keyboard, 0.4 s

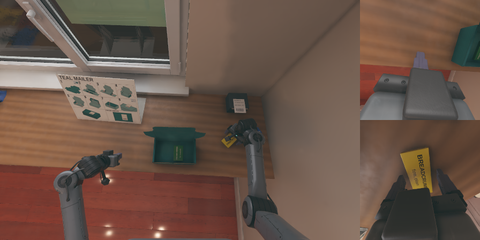R 322 883 231, 0 100 -1, 65 0 -76, 84. L -324 804 108, 14 93 33, 99 -13 -7, 0. Base. Head 0 69. Camera 1645, 0 93 36, 100 0 0

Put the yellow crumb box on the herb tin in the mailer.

R> f8
